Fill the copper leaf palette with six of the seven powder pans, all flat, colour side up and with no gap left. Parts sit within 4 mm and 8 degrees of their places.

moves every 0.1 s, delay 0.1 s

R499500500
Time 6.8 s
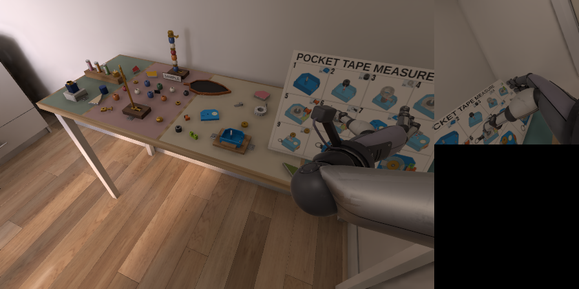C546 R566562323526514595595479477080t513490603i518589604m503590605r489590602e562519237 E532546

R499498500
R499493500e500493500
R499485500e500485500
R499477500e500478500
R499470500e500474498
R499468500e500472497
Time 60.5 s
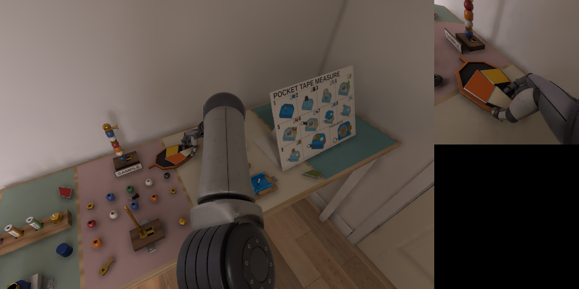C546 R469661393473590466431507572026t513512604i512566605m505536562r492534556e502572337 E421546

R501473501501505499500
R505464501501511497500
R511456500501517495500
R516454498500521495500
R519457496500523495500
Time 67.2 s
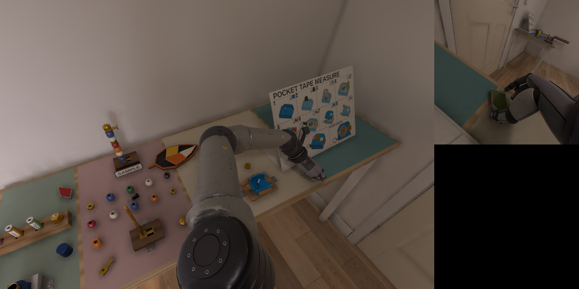C546 R589663366540587527556500417029t513510604i512569606m505536562r492534556e499594336 E421546

Rt500502500i501498500
Rt500506499i501495499m500500498r500500498
R499500499t500509498i501492498m500500497
Rr500500497
Rt501509499i501491499m500500497
Ri501491499m500500497r500500498
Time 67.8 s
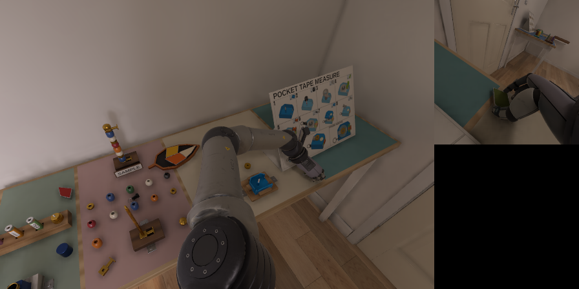C546 R589663367540587527556500417019t513517604i513563605m505536559r492534553e501594336 E421546

Rr500500498
Rm500500497r500500498
R499496499
R499492499m500500497r500500498
R498485499
R497477499500499499500
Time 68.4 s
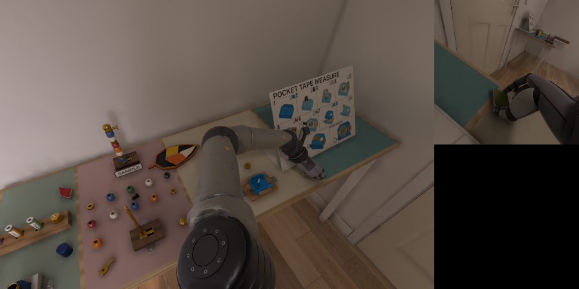C546 R589663367540587527556500417020t513517604i513562605m505536555r492534550e500594336 E421546

R489469499500494500500m500501499r500501498
R478460499500487500500e459486498
R468457501501481500500
R462460502501478500500
R460468502501477499500r500501499
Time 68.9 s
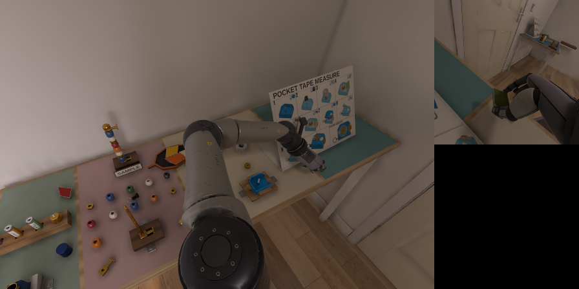C546 R583649367536588532566500424020t513517605i513562605m505537553r492535548e488588336 E421546

R461475501500476499500
R461480502500476500500
R461483502500476500500
R460485502500476500500
R460487501500476500500
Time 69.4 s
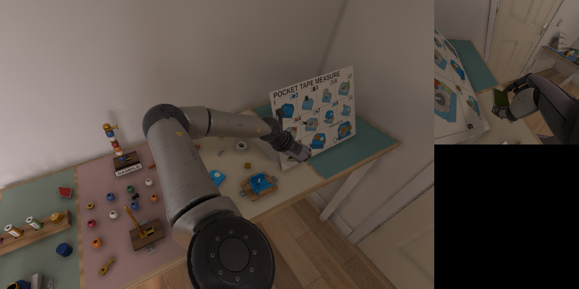C546 R564638369521587544589501455020t513517605i513562605m505537553r492536547e470568329 E421546

R462489501500477499500
R466491500499478499500e539422484
R468493500499479500500e547432484
R466494501499479500500e545447483
R463494503501477500500e537461483
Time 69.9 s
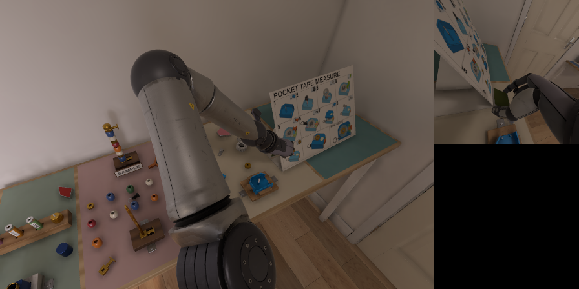C546 R548634370506588548599500487020t513517605i513562605m505537553r492536547e483539322 E421546

R460493504501476500500e525472485
R460494503501476501500e514480487
R459495503500476501500e505486489
R459497503500476501500e501491491
R460497503500475500500e498493492
